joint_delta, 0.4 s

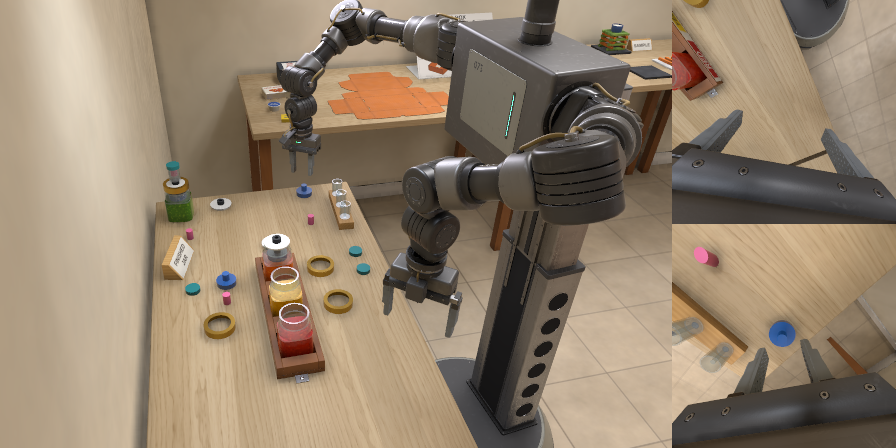R joints 88 70 -123 97 -56 -5 -115, 404 -534 952, 0 0 -100, 78 -63 0, 46. L joints 111 44 -127 125 -64 1 -151, 430 310 1092, 0 0 -100, -68 73 0, 110. Torso joints 907. Base. Camera 838 982 1832, -28 -77 -57, -94 33 1

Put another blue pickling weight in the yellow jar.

R474492496487529497480500 L500499500499500501500500
